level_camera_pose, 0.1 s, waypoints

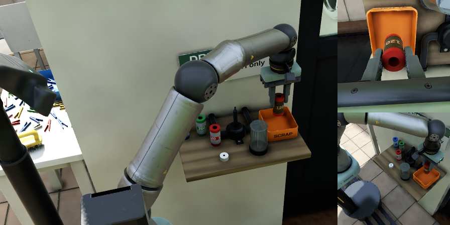R 247 825 1017, 0 100 0, -99 0 -15, 32. Camera 952, -8 63 77, 99 13 0
R562706504500600500401500485032

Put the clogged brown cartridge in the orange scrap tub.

R562706504500600500401500484028
